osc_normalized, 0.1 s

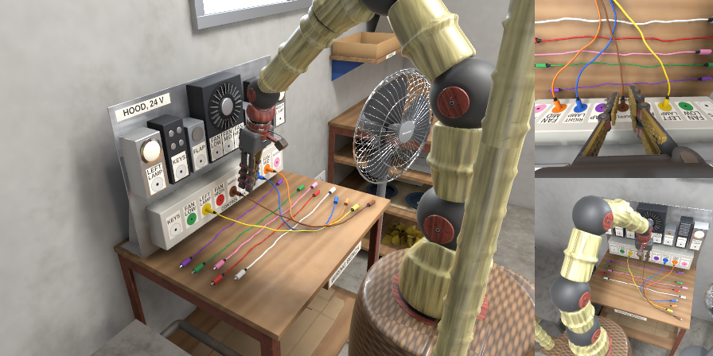R 592 -97 129, 23 1 -97, -3 100 0, 20. Camera -63 692 679, 53 -71 -47, -81 -58 -4

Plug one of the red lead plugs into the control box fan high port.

[-0.030, 0.054, 0.007, -0.002, 0.009, 0.100, 0.70]
